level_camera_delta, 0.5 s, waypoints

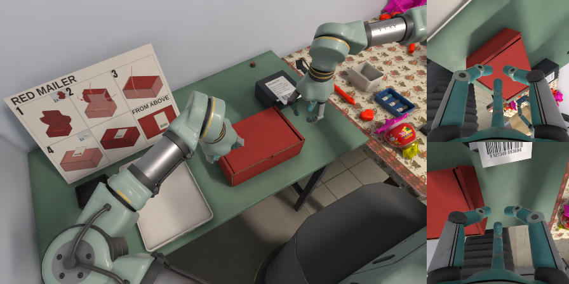R 234 598 484, 0 100 0, 98 0 -20, 28, tips 0 -23 147, 19 11 147, -19 11 147. L -15 565 356, 13 94 32, -43 -24 87, 22, tips 0 19 147, 16 -10 146, -16 -9 146. Base. Camera 707, -6 83 55, 100 8 0

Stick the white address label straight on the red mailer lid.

R503512529516485506501t500500501i500500500m500500500 L494501518516570507501t500500500i500500500m500500500 B500500500
